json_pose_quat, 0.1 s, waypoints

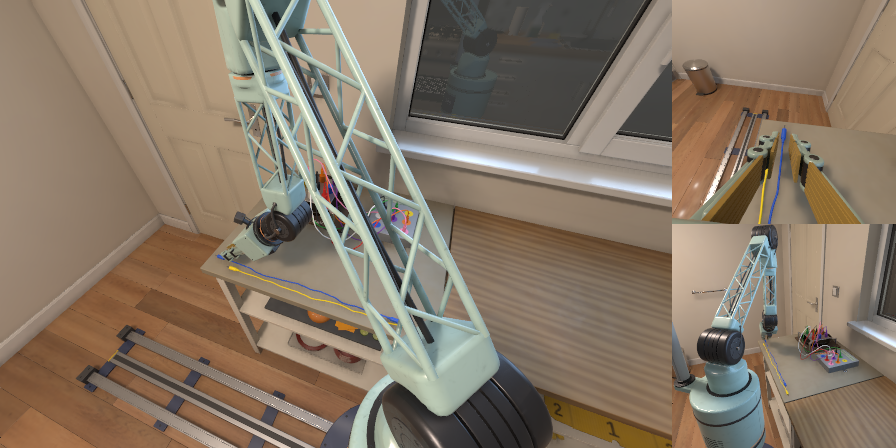R 715 140 863, 59 42 -69, 58 -82 0, 21. Base. Camera 48 166 1560, 60 -38 -71, -54 -84 0
{"arm": {"position": [0.715, 0.140, 0.863], "rotation": [0.121, -0.876, -0.278, -0.375], "gripper": 0.021}, "base": [0.000, 0.000, 0.000]}

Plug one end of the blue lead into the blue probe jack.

{"arm": {"position": [0.735, 0.154, 0.845], "rotation": [0.136, -0.853, -0.271, -0.424]}}
